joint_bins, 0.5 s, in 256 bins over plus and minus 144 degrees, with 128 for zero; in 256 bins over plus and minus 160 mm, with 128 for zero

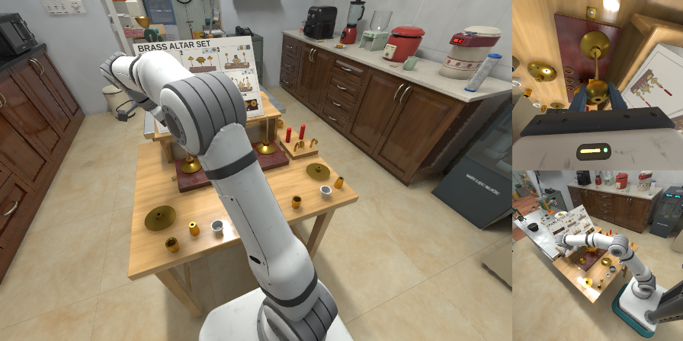R joints -21 29 71 -25 85 -79, 639 124 189, 10 -42 -90, 97 23 0, 38. Torso joints 273. Base. Head -23 43. Camera 0 118 550, 67 -29 -68, -39 -92 0

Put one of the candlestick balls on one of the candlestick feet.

128 128 131 128 125 129 1 128 128 128 128 128 128
